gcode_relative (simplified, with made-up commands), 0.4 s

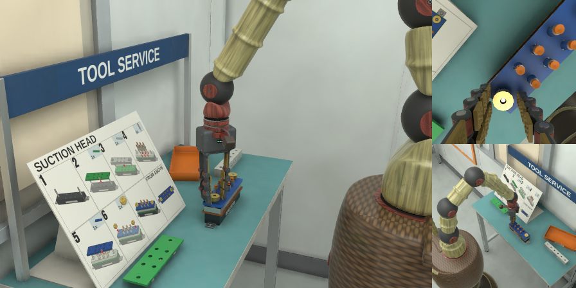R 513 18 87, -1 0 -100, -63 -78 0, 35. Base. Camera 45 985 605, 41 -85 -34, -90 -44 3

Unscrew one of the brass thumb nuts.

G91 G1 X0.5 Y0.5 Z0.2 A-0.2 B0.0 C-51.5 S35.4
